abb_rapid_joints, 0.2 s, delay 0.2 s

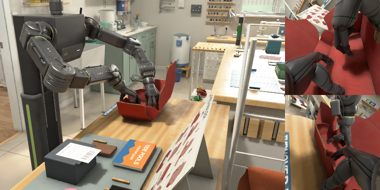R joints 63 38 -93 116 32 -59 57, 444 -31 33, -1 0 -100, 83 56 -1, 71, tips 13 -3 104, 20 81 105, 5 80 105, -8 34 56, -18 33 50. L joints 64 33 -89 90 62 -40 10, 531 37 14, 1 -1 -100, -60 80 -1, 71, tips 13 3 104, 19 -80 106, 5 -81 104, -8 -34 55, -18 -33 49. Torso joints 760. Base. Camera 879 -1169 535, -29 89 -34, 95 31 2
T_ROB_R: MoveAbsJ [63.3,37.7,-92.9,116.0,32.3,-59.0,56.8], vmax, fine, tool0;
T_ROB_R: g_MoveTo 70.8;
T_ROB_R: Set_thumb [13.0,-2.7,104.3];
T_ROB_R: Set_index [19.7,80.9,105.5];
T_ROB_R: Set_middle [5.2,80.5,105.1];
T_ROB_R: Set_ring [-8.1,33.7,55.7];
T_ROB_R: Set_little [-17.9,32.9,50.3];
T_ROB_L: MoveAbsJ [64.2,33.0,-88.7,90.3,61.9,-40.2,10.0], vmax, fine, tool0;
T_ROB_L: g_MoveTo 71.2;
T_ROB_L: Set_thumb [12.5,3.1,103.9];
T_ROB_L: Set_index [19.5,-79.8,105.7];
T_ROB_L: Set_middle [5.0,-81.5,104.2];
T_ROB_L: Set_ring [-8.3,-34.1,54.8];
T_ROB_L: Set_little [-17.6,-32.6,48.9];
Set_torso [759.7];
Set_base [0.0,0.0,0.0];

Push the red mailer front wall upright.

T_ROB_R: MoveAbsJ [63.2,36.5,-94.4,110.2,32.5,-54.2,55.4], vmax, fine, tool0;
T_ROB_R: g_MoveTo 70.4;
T_ROB_R: Set_thumb [12.8,-2.2,104.4];
T_ROB_R: Set_index [19.6,80.6,105.1];
T_ROB_R: Set_middle [5.2,81.2,105.0];
T_ROB_R: Set_ring [-8.2,33.8,55.8];
T_ROB_R: Set_little [-17.6,32.5,49.7];
T_ROB_L: MoveAbsJ [63.2,32.4,-89.4,88.5,61.9,-39.4,9.1], vmax, fine, tool0;
T_ROB_L: g_MoveTo 68.6;
T_ROB_L: Set_thumb [12.3,0.8,104.6];
T_ROB_L: Set_index [19.6,-80.2,105.7];
T_ROB_L: Set_middle [4.9,-79.8,105.1];
T_ROB_L: Set_ring [-8.3,-34.1,55.0];
T_ROB_L: Set_little [-17.3,-32.6,48.8];
Set_torso [757.5];
